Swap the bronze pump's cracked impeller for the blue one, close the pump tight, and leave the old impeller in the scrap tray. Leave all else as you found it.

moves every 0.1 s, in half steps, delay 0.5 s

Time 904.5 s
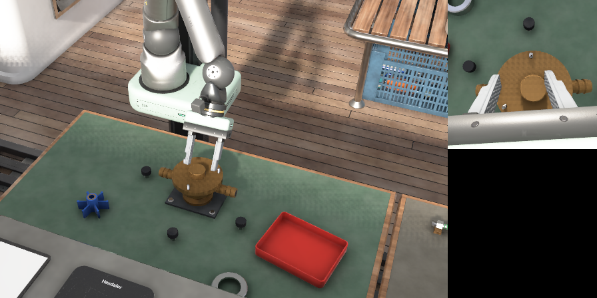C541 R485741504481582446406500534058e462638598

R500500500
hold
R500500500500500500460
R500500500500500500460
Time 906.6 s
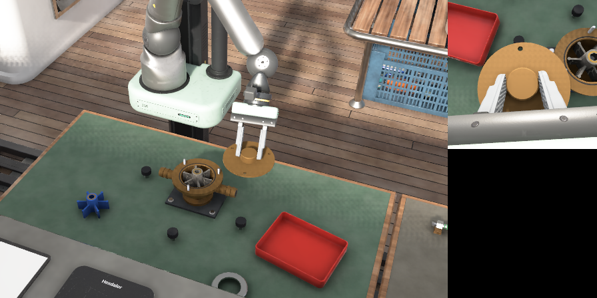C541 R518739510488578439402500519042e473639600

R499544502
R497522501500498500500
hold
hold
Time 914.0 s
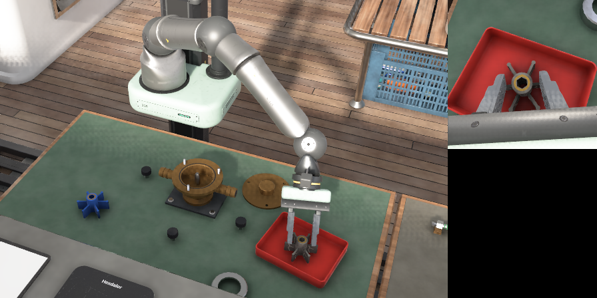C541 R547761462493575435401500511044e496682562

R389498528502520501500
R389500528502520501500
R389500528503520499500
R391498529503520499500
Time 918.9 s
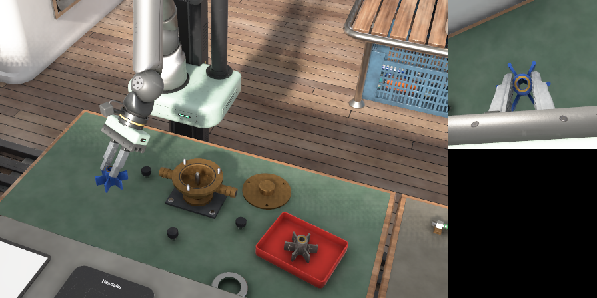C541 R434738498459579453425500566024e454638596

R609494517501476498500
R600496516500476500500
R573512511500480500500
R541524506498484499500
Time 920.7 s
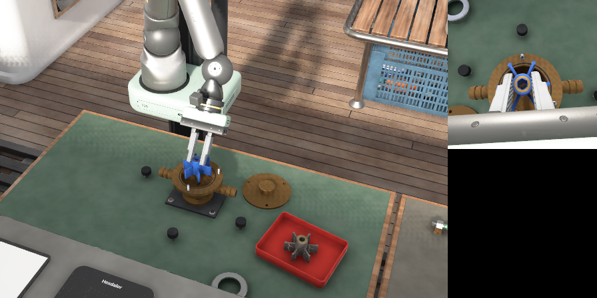C541 R484739506478578442407500536023e464636603

R500532500
R500534500
R500532500
R500532500503500499500
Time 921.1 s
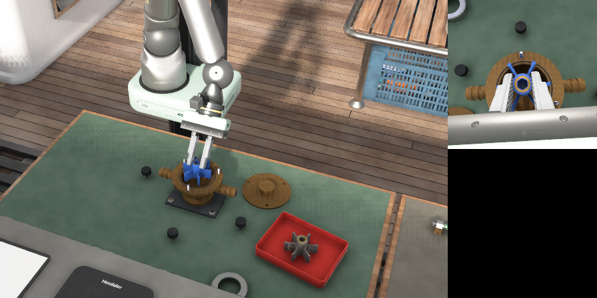C541 R484741506478578442407500536024e465637601

R500530500
R500528500
R500530500
R500534500
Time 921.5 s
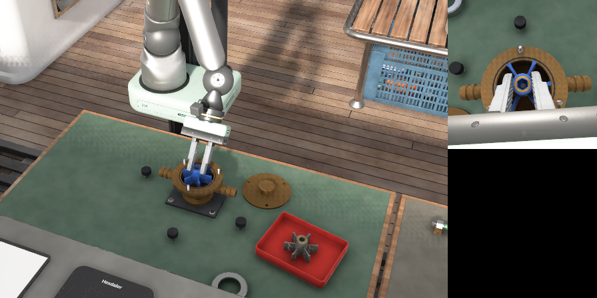C541 R484747506477578442407500536024e466638598

hold
hold
R500522500
R500510500
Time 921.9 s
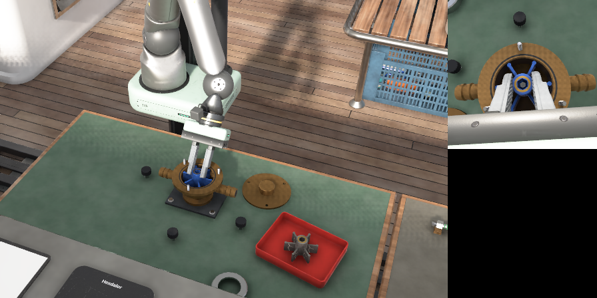C541 R484749506477578442407500536024e467639596

R500502500
R500496500
hold
hold
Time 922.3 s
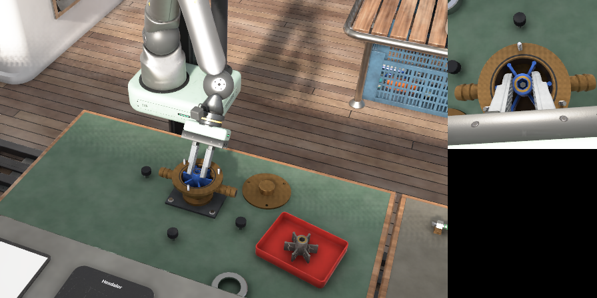C541 R484749506477578441407500536024e468639596

hold
R502496501500500500520
hold
hold
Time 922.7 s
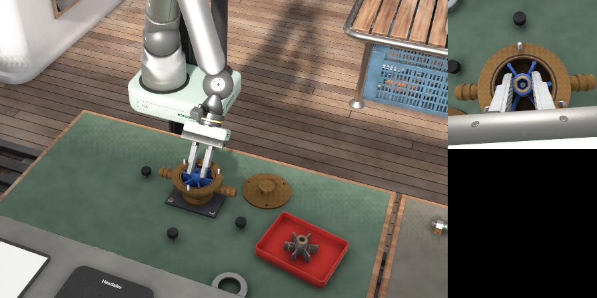C541 R484749506478579442407500536024e467639597

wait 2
R499500502
R499490502
R500464500500498500500
R520450503500494500514
R554454507500488500500
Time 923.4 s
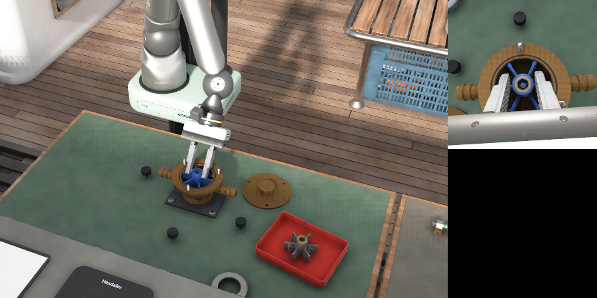C541 R484748506478579442407500536044e467639597

R584478509500484500500
R598512513500484500500
R604534514500484500500e545518476
R605538512500484500500
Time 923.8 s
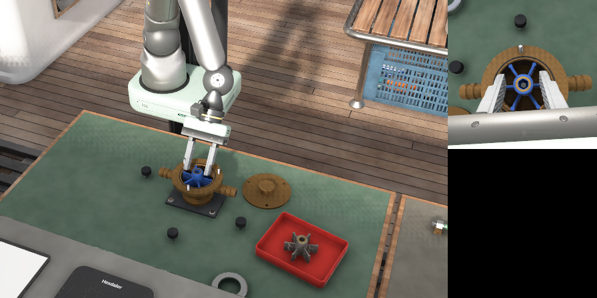C541 R484745506478579442407500536044e465638599

R600542512500484500500
R595552513500484500500
R578562510500484500500
R551568505500484500500
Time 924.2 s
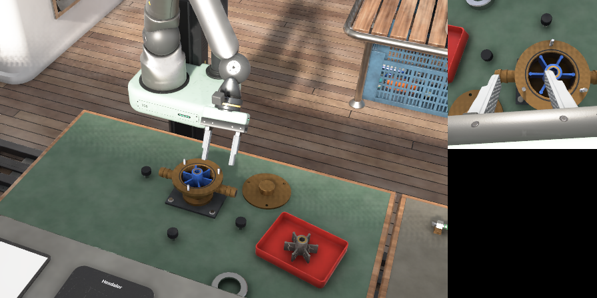C541 R500740508484579440403500526058e468638601

R524554503500488500500
R508526502
R499504502499498497500
R499500502
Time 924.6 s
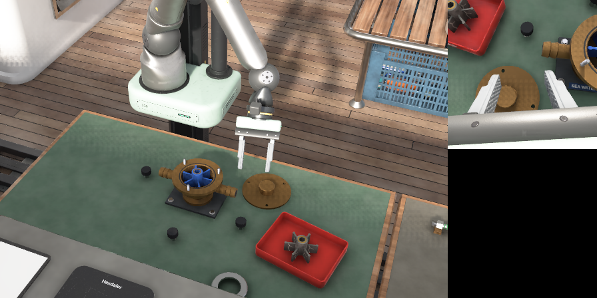C541 R522750511491579439401500514058e479643594

R500500500500500500500
R501512498
R498532499
R498536499
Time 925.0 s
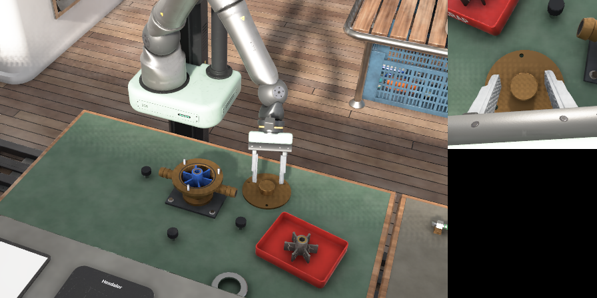C541 R530761512496579438400499505058e486649589

R500522500
R500510500
hold
hold
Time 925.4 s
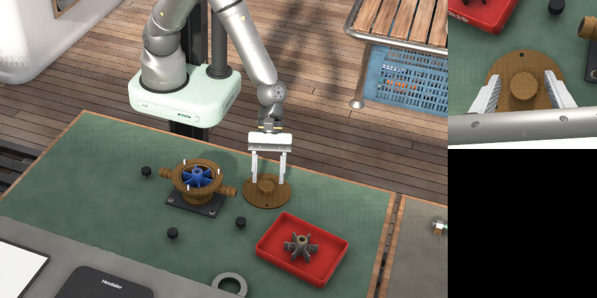C541 R530762512497578438400500505058e486649589

R500498500500500500460
R500500500500500500460
R498500499500500500460
R500500500500500500490
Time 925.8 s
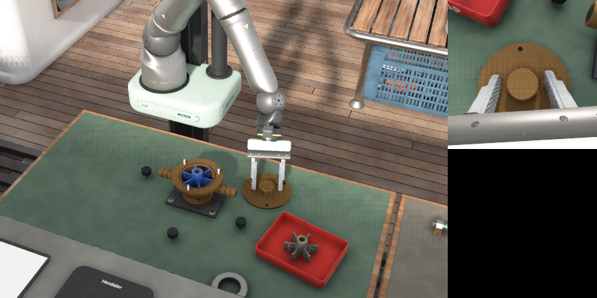C541 R530767512497579438400500505058e488651587

R500500500500500500490
R500500500500500500490
hold
hold
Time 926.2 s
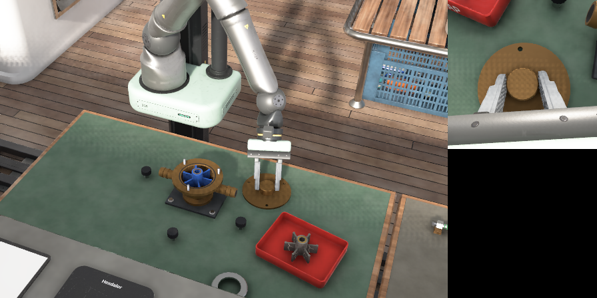C541 R530767512497579438400500505041e488651587

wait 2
R498476499500502500500
R496450500500506500500
R491420499498510499500
R482404499498512499500
R467402496500514500500
R450412493500514500500
R429432490498512499500
R413454489497512501500
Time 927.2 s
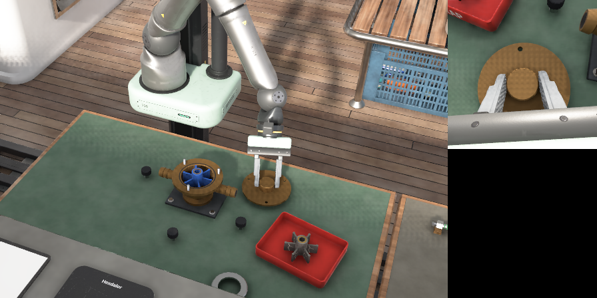C541 R529762512495579439400500507042e486649589

R402478487499514502500
R402494487500514500500
R398500487500514500500
R404502488499514502500
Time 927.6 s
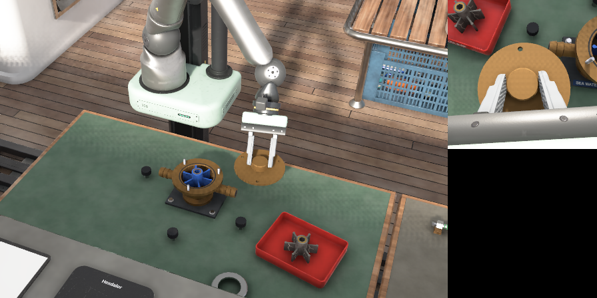C541 R522743511489579440402500517042e476641596

R425512492499512502500
R453520497500510500500
R478514498500506500500
hold
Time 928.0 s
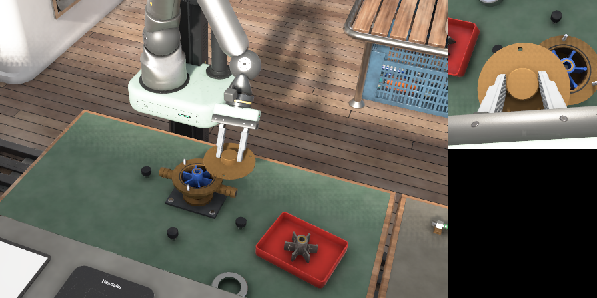C541 R501737508483579441404500527042e468637602

hold
hold
R501502503
R501508503
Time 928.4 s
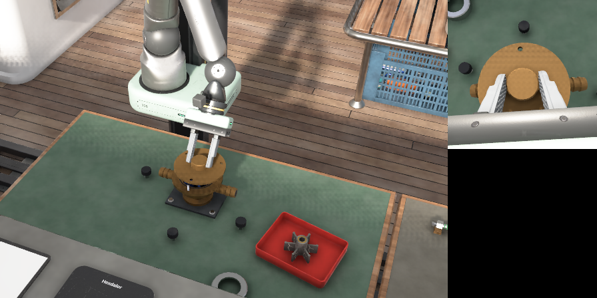C541 R484741506478579442407500536042e465637602

R500512500
R500512500
R500512500
R502512501
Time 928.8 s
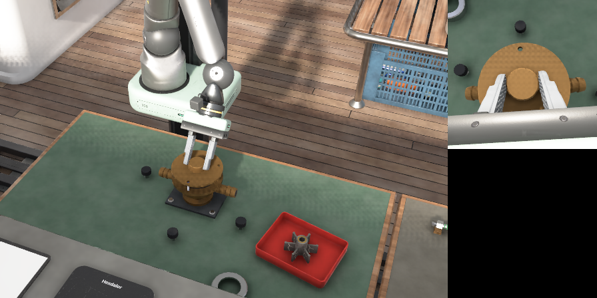C541 R484741506477579442407500536042e465637601

R502512501
R501510503
hold
hold
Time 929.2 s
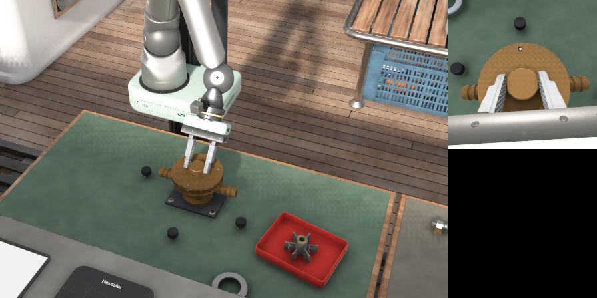C541 R484745506477579443407500536042e466638599

hold
R500502500500500500514
hold
hold
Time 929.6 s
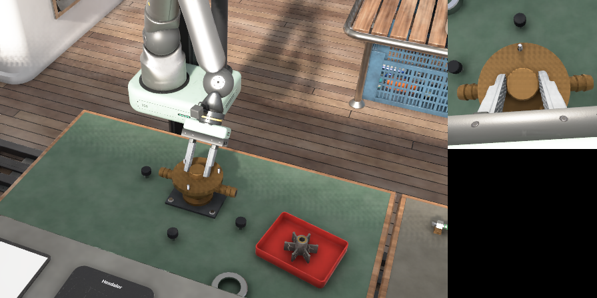C541 R484748506477579442407500536042e467639597

hold
R500490500
R500468500503498499500
R510450492509494496484
R525444478519486493500
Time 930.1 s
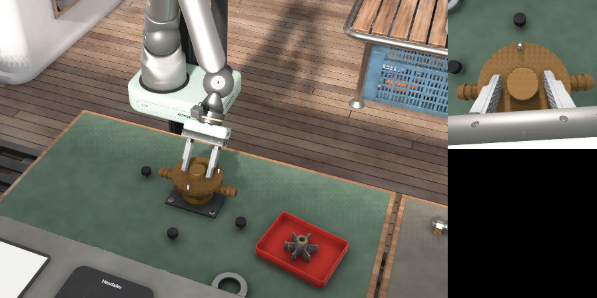C541 R484748506477579442407500536056e467639597

R543458463526480492500
R557482448529478492500
R565504439527478493500
R565514439526478495500
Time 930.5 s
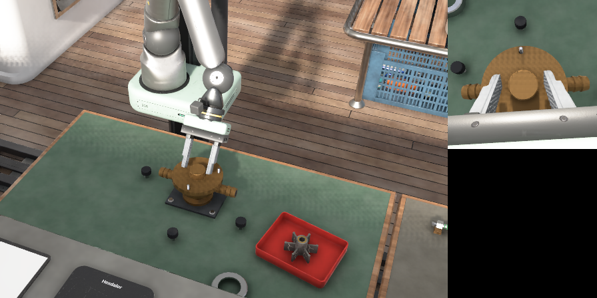C541 R484743506478580443406500535056e465638599

R562528444528478496500
R555544449528480496500
R547560458527480498500
R537572471527478498500
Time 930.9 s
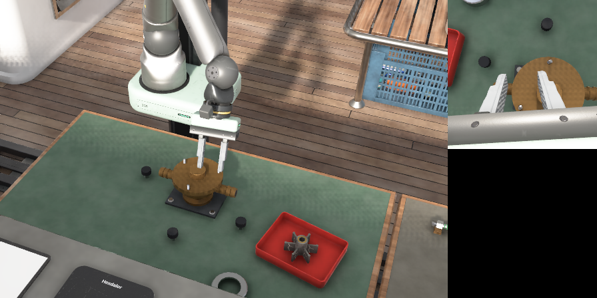C541 R494736496490590458402500522040e461640593

R522576483526478499500
R509570496526480499500
R505548503521484501500
R500520500
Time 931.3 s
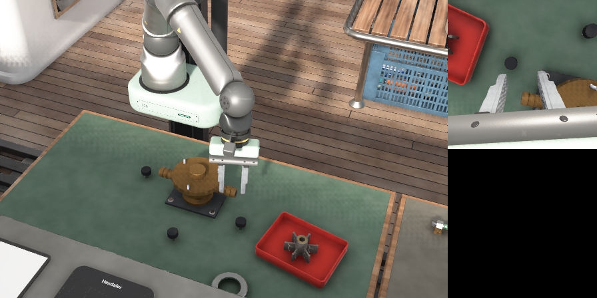C541 R507744485498597478400499506040e462654572

hold
hold
R500500500
R500504500
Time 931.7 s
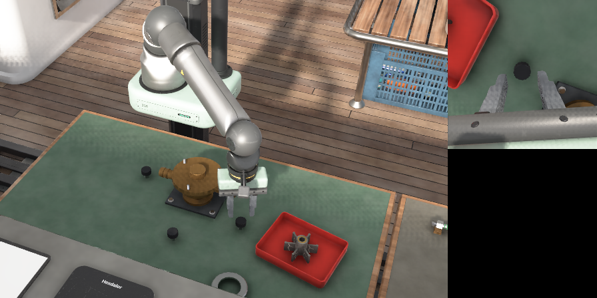C541 R512759482500600498401500490040e465673557

R500520500
R500536500
R500530500
R500516500
R500504500
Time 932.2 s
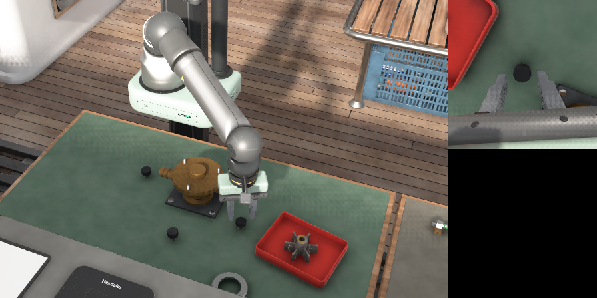C541 R512761482500600500401500488040e465676555

hold
R500498500500500500460
R500500500
hold
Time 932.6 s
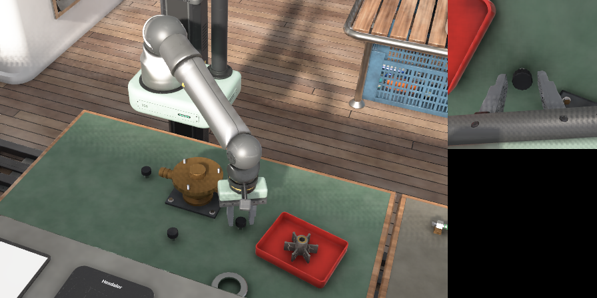C541 R512766482500600500401500488040e465678554

hold
hold
hold
R499472502500494500500
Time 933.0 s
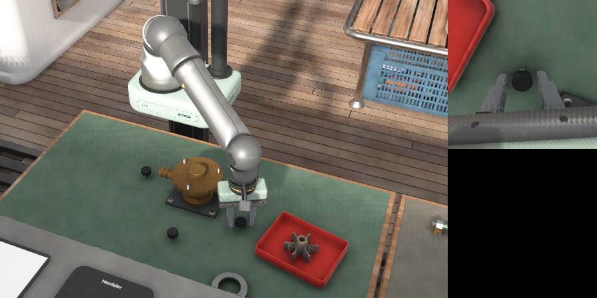C541 R512767482500600500401500488026e465678554

R498440503500486500500
R493414515500482500500
R487408529500482500500e484442537
R475414553500480500500e473428552
R464434571502480501500e460422562
R457456586503480499500
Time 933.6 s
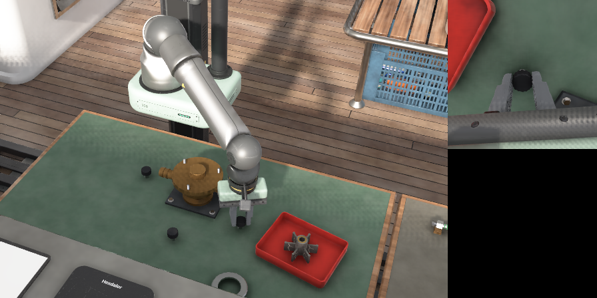C541 R512764482500600500401500486025e465677554

R457476591503480499500
R462498573500480500500
R474512550500482500500
R487512525502490501500e482492510
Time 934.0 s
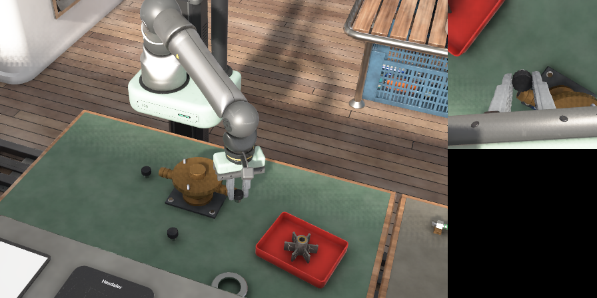C541 R509745489500600499404500472025e460664563

R498504508502496501500
hold
hold
R500504500
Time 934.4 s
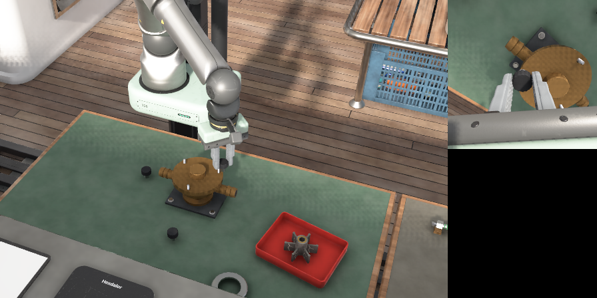C541 R499739507500600499410500457025e451649577

R501510498e492506493
R501514498e488510488
R500516500e489510491
R500514500e492506493
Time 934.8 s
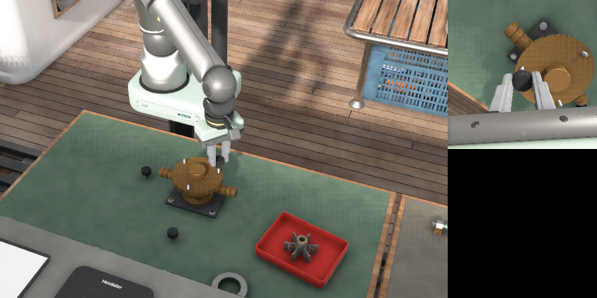C541 R498741510500600500412500453025e449649578

R500512500500508500500
R500508500500542500500
R500504500500578500500
R500504500500598500500
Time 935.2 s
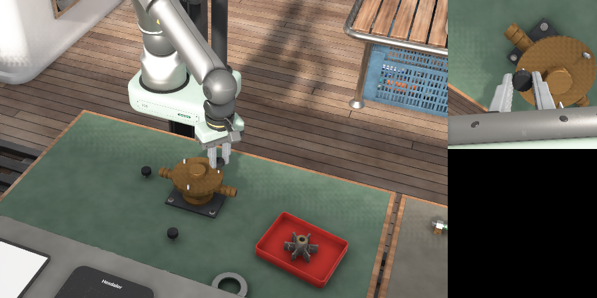C541 R498743510500600500412500453025e448650577

R500504500500606500500e535488516
R500504500500608500500
R500504500500610500500
R500504500500610500500
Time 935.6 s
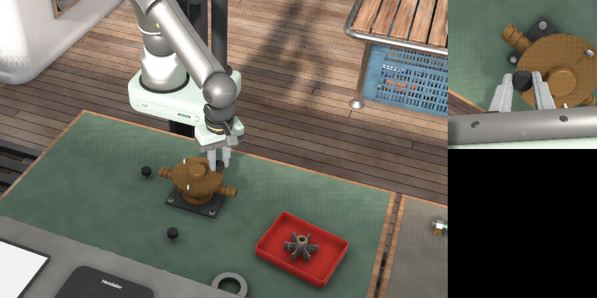C541 R498745510500600500406500465025e448650576

R500504500500610500500
R500504500500610500500
R500504500500610500500
R500504500500610500500
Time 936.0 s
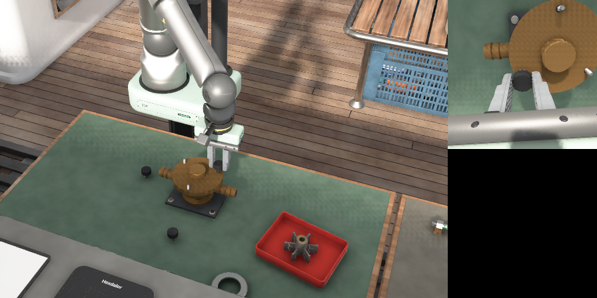C541 R498745510500600500409500541025e455648579

R500504500500610500500
R500504500500608500500
R500504500500610500500
R500504500500610500500
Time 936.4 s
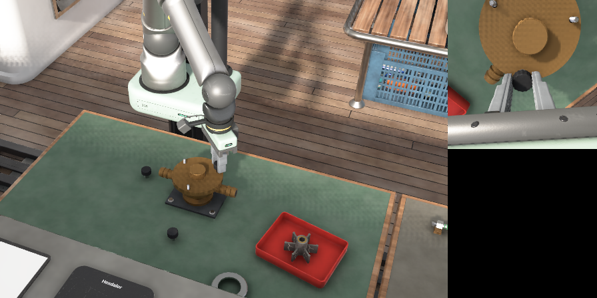C541 R498745510500600500469500595025e460646582

R500504500502610501500
R500504500502610501500e531502510
R500504500500610500500
R500504500500610500500
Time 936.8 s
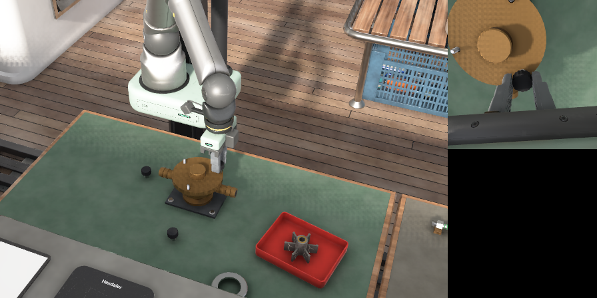C541 R498745510500600500549500587025e465646584

R500504500500610500500
R500504500500608500500
R500504500500610500500
R500504500500610500500
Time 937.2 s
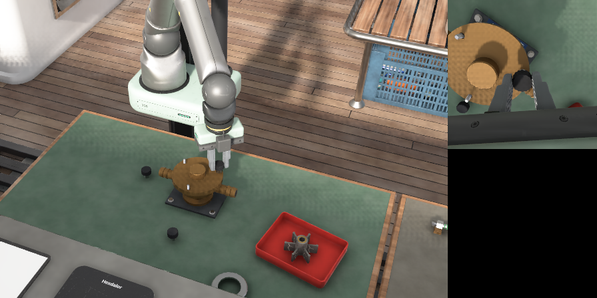C541 R498745510500600500598500522025e470646586

R500504500500610500500
R500504500500608500500
R500504500500610500500
R500504500500610500500
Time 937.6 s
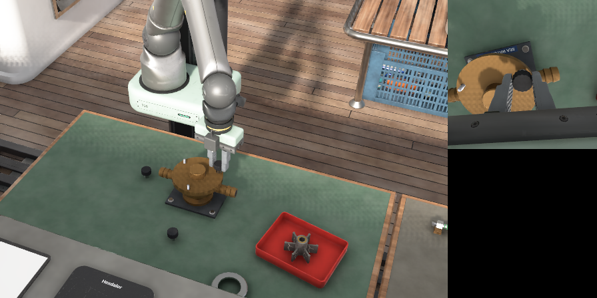C541 R498745510500600500582500443025e475646588

R500504500500610500500
R500504500500610500500
R500504500500608500500e535512507
R500504500500604500500
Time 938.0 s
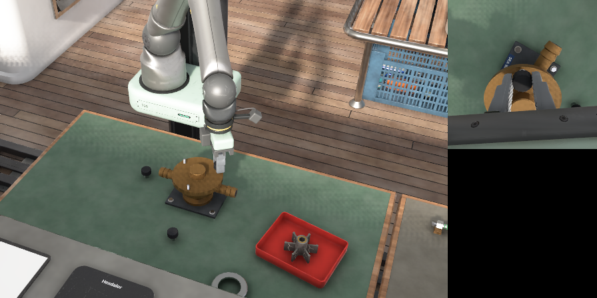C541 R498745510500600500513500401025e481647589

R500504500500592500500
R500504500500556500500
R500504500500520500500
hold
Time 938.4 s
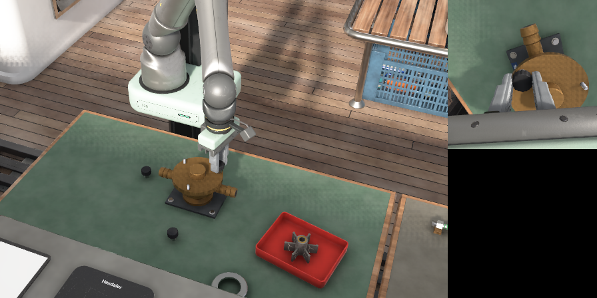C541 R498745510500600500435500424025e486648591

hold
R500504500500502500510
hold
hold
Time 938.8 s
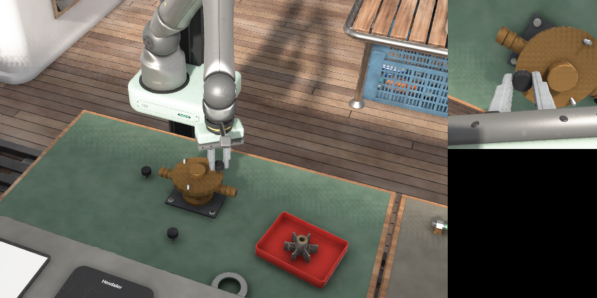C541 R498745510500600500403500477025e492650593

hold
R500500500500478500500
R500500500500438500500
R500500500500410500500
